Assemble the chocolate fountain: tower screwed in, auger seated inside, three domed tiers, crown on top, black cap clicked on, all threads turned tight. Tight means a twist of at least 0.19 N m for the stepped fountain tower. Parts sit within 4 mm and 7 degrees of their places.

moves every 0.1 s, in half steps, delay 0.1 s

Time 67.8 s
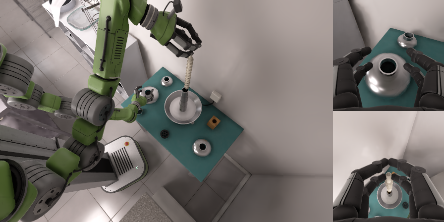C569 R522608344581558489487500401000t519493646i518507646m482512647r482488647e442617296 L460745378530544584594500466068t518542647i518458647m482458647r482542647e369690325

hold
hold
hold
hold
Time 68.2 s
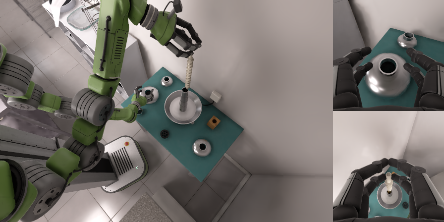C569 R522608344581558489487500401000t519493646i518507646m482512647r482488647e442617296 L460745378530544584594500466068t518542647i518458647m482458647r482542647e369690325

R494504500
R492510502501500502500
R492516502
R496520499e496504495
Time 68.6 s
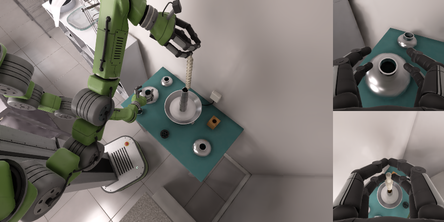C569 R521609345581558489487500401000t519493646i518507646m482512647r482488647e441618296 L460745378530544584594500466068t518542647i518458647m482458647r482542647e369690325

R497524499e496512495 Le504494501
R497526497
R499526496
R500524494 Le502510499
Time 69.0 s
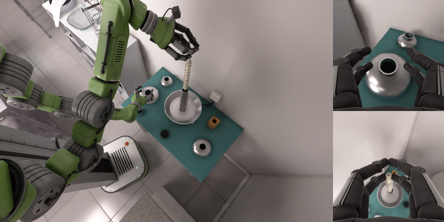C569 R520613345580558489487500401000t519493646i518507646m482512647r482488647e441620295 L460745378530544584594500466068t518542647i518458647m482458647r482542647e369689325

R502522493
R502522493
R501518496
R499514496
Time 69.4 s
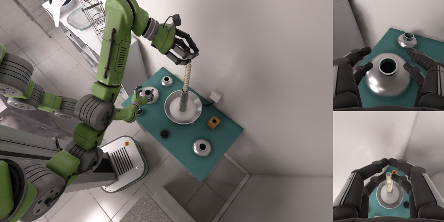C569 R521619345580558489487500401000t519493646i518507646m482512647r482488647e440624294 L460745378530544584594500466068t518542647i518458647m482458647r482542647e369689325

hold
hold
hold
hold
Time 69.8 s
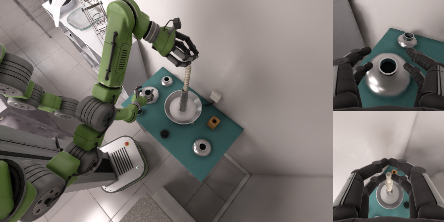C569 R521621344580559489487500401000t519493646i518507646m482512647r482488647e440626294 L460745378530544584594500466068t518542647i518458647m482458647r482542647e369689325

R497522497
R497546497
R499568498
R499576498
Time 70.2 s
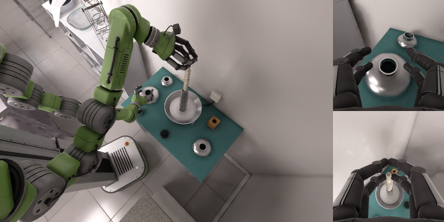C569 R521627345580559489487500401000t519493646i518507646m482512647r482488647e440629293 L460745378530544584594500466068t518542647i518458647m482458647r482542647e369689325

R499588496
R499594496
R499598496
R499598496
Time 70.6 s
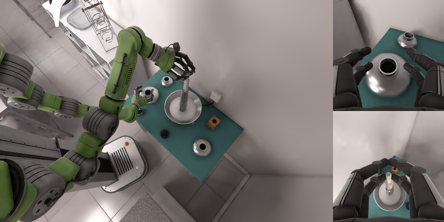C569 R521646345580559489487500401000t519493646i518507646m482512647r482488647e438641290 L460745378530544584594500466068t518542647i518458647m482458647r482542647e369689325

R497592499
R497580499
R497562499
R499544496
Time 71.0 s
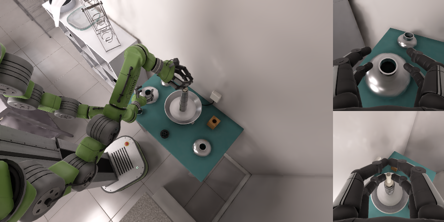C569 R521663345580559489487500401000t519493646i518507646m482512647r482488647e437652287 L460745378530544584594500466068t518542647i518458647m482458647r482542647e369689325

R499528496
R499520496
R497512499
R497506499
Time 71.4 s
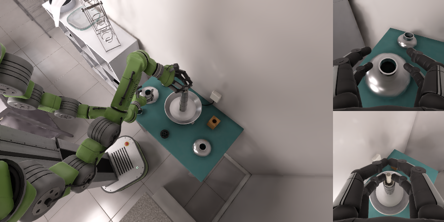C569 R521671345580559489487500401000t519493646i518507646m482512647r482488647e436655285 L460745378530544584594500466068t518542647i518458647m482458647r482542647e369689325

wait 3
Rt500500499i500499499m500496498r500505498
Rt500494500i500505500m500501499r500499499
Rt500487501i500513501m500508500r500492500
Rt500486501i500515501m500509500r500490500
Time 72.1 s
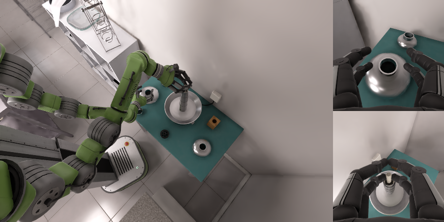C569 R521671345580559489487500401000t519492646i518507645m482513646r482488647e436656285 L460745378530544584594500466068t518542647i518458647m482458647r482542647e369689325

Ri500511501m500508501
R499498496
Rm500502500
hold
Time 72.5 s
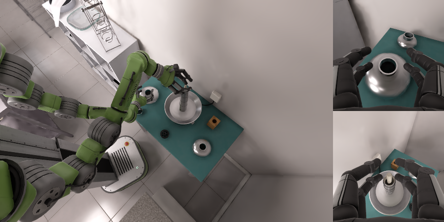C569 R521672345580559489487500401027t519478647i518521647m482521647r482478647e436656285 L460745378530544584594500466068t518542647i518458647m482458647r482542647e369689325

hold
hold
hold
hold
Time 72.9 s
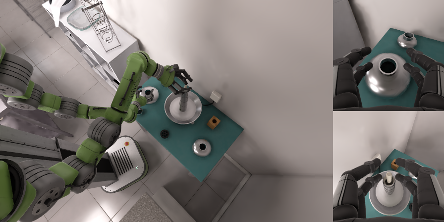C569 R521672345580559489487500401028t519478647i518522647m482522646r482478647e436656285 L460745378530544584594500466068t518542647i518458647m482458647r482542647e369689325

R499498498
hold
R499500498
hold
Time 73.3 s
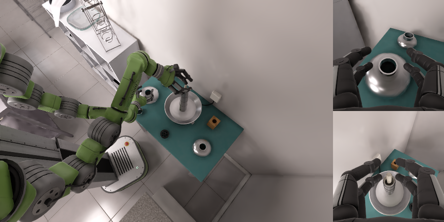C569 R521672345580559489487500401028t519478647i518522647m482522646r482478647e436656285 L460745378530544584594500466068t518542647i518458647m482458647r482542647e369689325

R499498498
hold
hold
R475482499 L502514508
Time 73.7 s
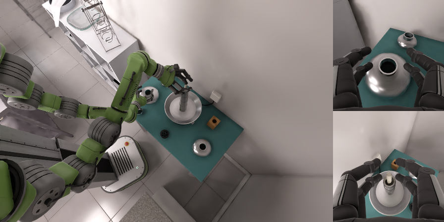C569 R521672345580559489487500401028t519478647i518522647m482522646r482478647e436656285 L460745378530544584594500466068t518542647i518458647m482458647r482542647e369689325

R453466502 L505530517502498499500
R451464505 L506536519
R465474502 L504532513t500497500i500502500m500502500r500498500
R481486500 L502524506t500492500i500508500m500508500r500492500
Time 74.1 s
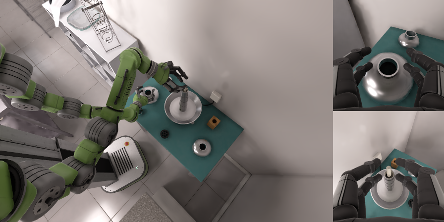C569 R514667346580558490487500401028t519478647i518522647m482522646r482478647e433655285 L461750381530543585594500467068t518542647i518458647m482458647r482542647e372690325

L501516502t500488500i500512500m500512500r500488500
Lt500488500i500512500m500512500r500488500
L497502499t500497499i500504499m500504499r500496499
Lt500494499i500509498m500511498r500491498
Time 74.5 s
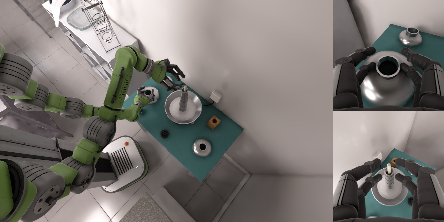C569 R512665346580559489487500401028t519478647i518522647m482522646r482478647e432654286 L461754382530543585594500467047t518531647i518468647m482466647r482533647e374691325

Lt500492497i500512496m500516496r500486496
Lt500492498i500511497
Lr500486497
R498498494t500497500i500503500m500503500r500497500 L499498498t500499500i500502500
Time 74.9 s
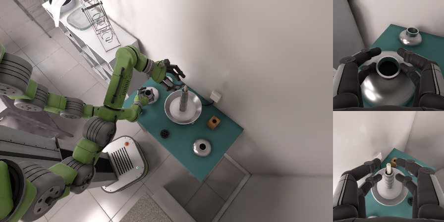C569 R512665346580559489487500401028t519478647i518522647m482522646r482478647e432654286 L461754382530543585594500467027t518523645i518480644m482468646r482532646e374691325

R497496470t500492500i500509500m500508500r500492500 L499484498
R496494439t500487500i500514500m500513500r500487500 L501464496
R493492410t500485500i500515500m500515500r500485500 L508440487500502500500
R492490394t500490500 L517422480500504500500
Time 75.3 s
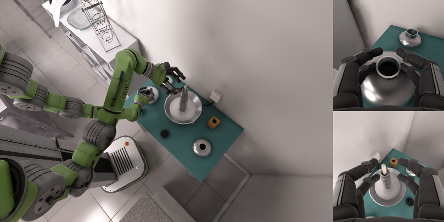C569 R512665340580559490487500401043t519470647i518529647m482529647r482471647e431656281 L461751382530544585594500467024t518522645i518481644m482468646r482531646e373691325

R495490389 L525410473502504499500t500505502i500492503m500506500r500494500
R497492390 L532404469502506499500m500507500
R507494395 L536402468500506500500m500508500r500492500
R521496399i500501500e490522442 L537400470500506500500m500509499r500491499
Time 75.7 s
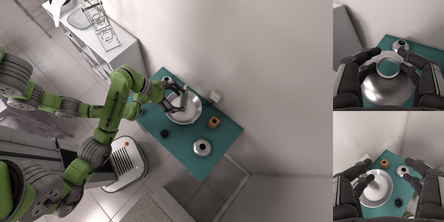C569 R511663319580559490488501401063t519460647i518539647m482539647r482461647e427662265 L466734377533543584593500464033t518525646i518476646m482468647r482532647e371687325

R539500408e500520458 L535402470500504500500m500510499r500490499
R554502412e507518469 L534402468500504500500m500511498r500489498
R563502413 L534400468502506499500m500512498r500488498
R564502415 L534402467502506499500m500513498r500487498
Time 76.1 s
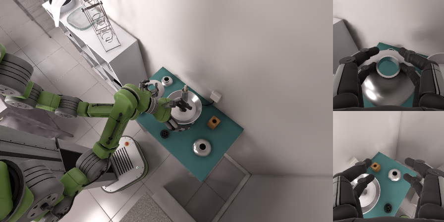C569 R518663299580559490487501401063t519460647i518540647m482540646r482460647e426666255 L474713371536544582592500460037t518527646i518474647m482468648r482532648e375683324

R564500417 L534400467500506500500m500514497r500486497
R564500417 L534400468500506500500r500485497
R564500417 L533400471500506500500m500515496r500484497
R564502417 L532402469m500516496r500483496
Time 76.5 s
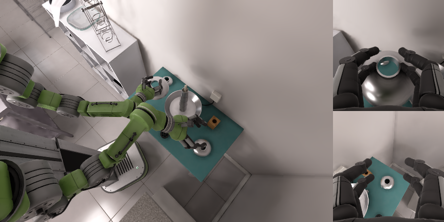C569 R533664282580559490487500401064t519460647i518540647m482540646r482460647e429668250 L481693364540544581590500456037t518527646i518474647m482469648r482532648e381678323

R566502417 L534400468500504500500m500517496
R566500417 L534402468500506500500m500517495r500482495
R564500417 L534402468500506500500m500518495r500481495
R564500417 L532402469501506497500m500519495r500480495
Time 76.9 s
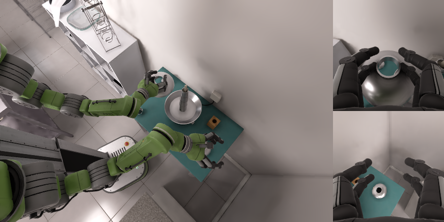C569 R547664264580559490487500401064t519460647i518540647m482540646r482460647e435668247 L489673357542544579588500453037t518527646i518474647m482469648r482531648e391671320

R565500419 L534406467501506497500m500520495
R563500420 L539418463500506500500m500521494r500479494
R560500423 L549444455r500478494
R554500431 L559472446500504500500m500522493r500477493
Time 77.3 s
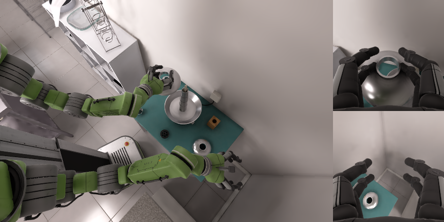C569 R561665247580559490487500401064t519460647i518540647m482540646r482460647e444666243 L497654350545543578586500449037t518527646i518474647m482469647r482531647e401662317

R539500450 L563500441m500523493
R524500470 L559512442499502498500r500476493
R508496487 L543514457m500524493r500475492
L526508475m500525492
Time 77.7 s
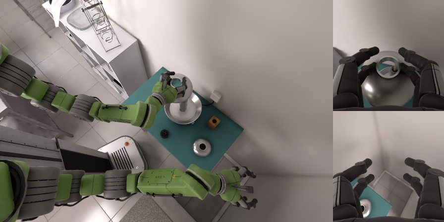C569 R570666235580559490487500401064t519460647i518540647m482540646r482460647e451664239 L510652338546544577586501448037t518527646i518474647m482469647r482531647e413655310

L508502491r500474492
R493496504 L497500499m500526492r500473491
Lm500527492
Lm500528491r500472491
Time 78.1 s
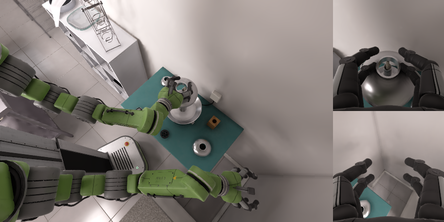C569 R571665235580559489487500401064t519460647i518540647m482540646r482460647e451664239 L514653335547543577586500448037t518527646i518474647m482469647r482531647e416654308

Lr500472490
Lm500529490r500471490
R496498501 Lm500530490r500470490
R495498504 L496496501r500470489
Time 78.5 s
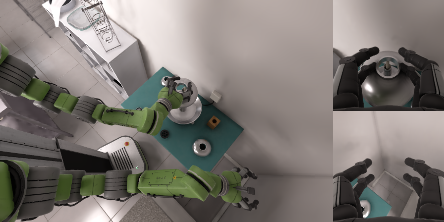C569 R571665235580559489487500401064t519460647i518540647m482540646r482460647e452664239 L514654335547543577585500448037t518527646i518474647m482469647r482530647e416654308

Lm500531489r500469489
Lm500532489
R496496501 Lr500468489
Lm500533488r500468488
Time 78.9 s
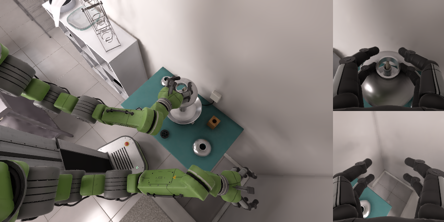C569 R571665235580559489487500401064t519460647i518540647m482540646r482460647e451664239 L514654335547543577585500448037t518527646i518474647m482469647r482530647e416654308

L502502512m500534488r500467488
L512508532
L521518548m500535487r500466487
L524526551m500536487
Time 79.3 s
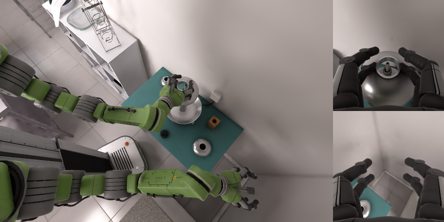C569 R571665235580559490487500401064t519460647i518540647m482540646r482460647e451664239 L516654337547543577585500448037t518527646i518474647m482469647r482530647e417654310

L517542543m500536486r500465486
L507562523m500537486r500464486
L500578508
L496578501m500538485r500463485
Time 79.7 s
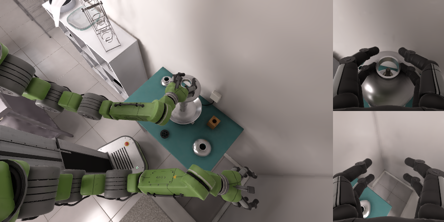C569 R571665235580559489487500401064t519460647i518540647m482540646r482460647e451664239 L521666346547544577585500448037t518527646i518474647m482469647r482530647e418657313

L496576499m500539485
L496574499m500539484r500462485
L496574501m500540484r500462484
L496572501r500461484
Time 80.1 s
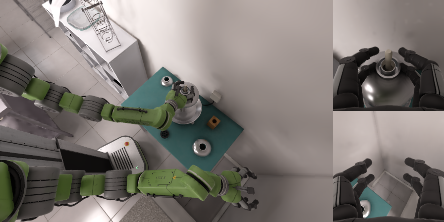C569 R570665235580559489487500401064t519460647i518540647m482540646r482460647e451664239 L521682346547543577585500448037t518527646i518474647m482469647r482530647e416664314

L494568502496500495500
L490560503494500487500m500540483r500460483
L489544504491500484500
L489526504491500484500
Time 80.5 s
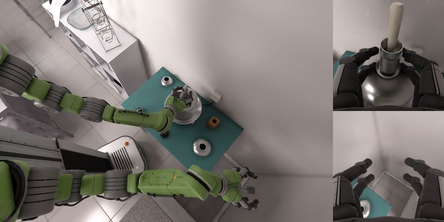C569 R571665235580559489487500401064t519460647i518540647m482540646r482460647e451664239 L520696346549543576585494448037t518527646i518474647m482469647r482530647e414669314

L491514505492502488500
L495514504
L494516502
L494514502
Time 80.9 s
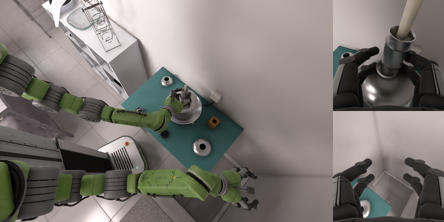C569 R571665235580559489487500401064t519460647i518540647m482540646r482460647e451664239 L520700346553543574584486448037t518527647i518474647m482470647r482530647e410673316

L496510501
L499506498
L499502498503500503500t500498500
L501502497505500509500
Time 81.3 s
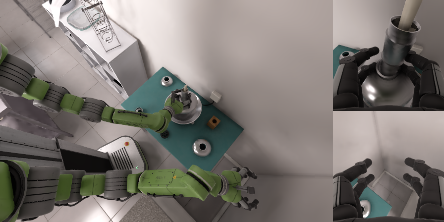C569 R571665235580559489487500401064t519460647i518540647m482540646r482460647e451664239 L520703346552543574584486448038t518528647i518474647m482470647r482530647e411673316

L501504497506500513500
L501504497508500512500
L499504498507500510500
L497504499505500509500t500501500
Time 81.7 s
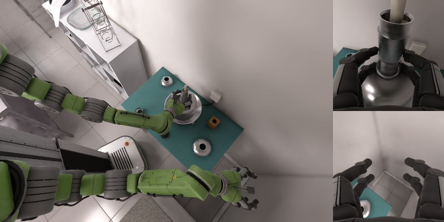C569 R571665235580559489487500401064t519460647i518540647m482540646r482460647e451664239 L520704346549543576585496448036t518526647i518474647m482470647r482530647e414671315

L496502501502500506500
L496500501
L496498501
hold
hold
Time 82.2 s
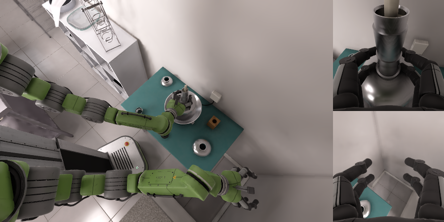C569 R571665235580559489487500401064t519460647i518540647m482540646r482460647e451664239 L520705346547543577585500448037t518527647i518474647m482470647r482530647e415670314

L498512501
L496526501
L496536501
L496536501
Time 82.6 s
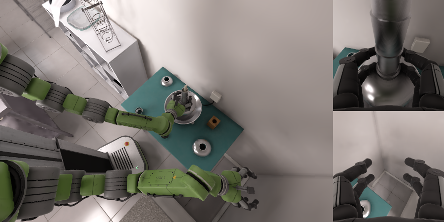C569 R571665235580559489487500401064t519460647i518540647m482540646r482460647e451664239 L520709346547543577585500448037t518527647i518474647m482470647r482530647e416671314

L496530499
L496524499t500503500i500496500m500537485r500463485
L496514501t500509500i500490500m500531487r500469487
L498506501t500503500i500497500m500535486r500465486
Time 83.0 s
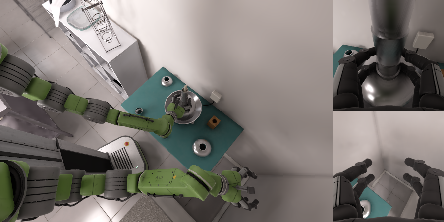C569 R571665235580559489487500401064t519460647i518540647m482540646r482460647e451664239 L521715346547543577585500448041t518529647i518472647m482470647r482530647e417672314

L496504501t500505500i500494500m500530488r500470488
Lt500509500i500491500m500524491r500476491
Lt500512500i500488500m500519493r500481493
Lm500517494r500483494
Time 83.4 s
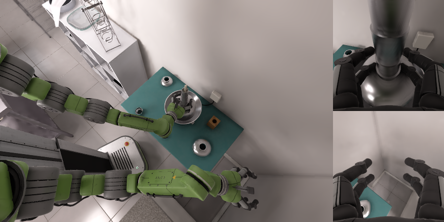C569 R570665235580559489487500401064t519460647i518540647m482540646r482460647e451664239 L521715346547543577585500448059t518538647i518463647m482469646r482531646e417672314

Lm500515496r500486496
Lt500501500m500513497r500488497
Lm500510498r500490498
Lm500508498r500493498
Lm500506499r500495499
Lm500503500r500497499
Lm500501500r500499500
Lm500499501r500501500
Lm500497501r500504501
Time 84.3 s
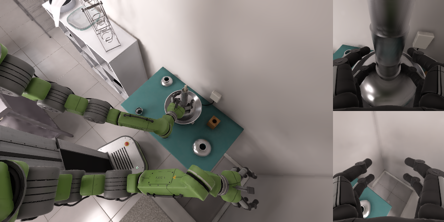C569 R570665235580559489487500401064t519460647i518540647m482540646r482460647e451664239 L521715346547543577585500448072t518544647i518456647m482468645r482532645e417672314

Lm500495501r500505501
Lm500493501r500508501
Lm500492501r500508501
Lm500492500
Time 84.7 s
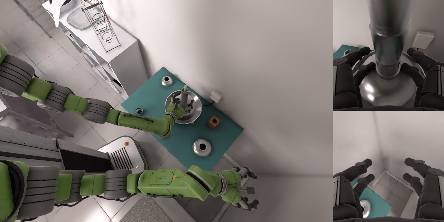C569 R571665235580559489487500401064t519460647i518540647m482540646r482460647e451664239 L521716346547543577585500448072t518544647i518456647m482463646r482539646e417672314

Lm500493500r500504500
Lm500494500
Lm500497500
Lm500500499r500502500
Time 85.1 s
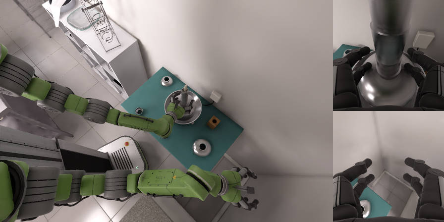C569 R570665235580559489487500401064t519460647i518540647m482540646r482460647e451664239 L520716346547543577585500448072t518544647i518456647m482455647r482543647e417672314

Lm500501500
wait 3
L497498503
hold
hold
L496498501
hold
R491512505499498503500 L491494490
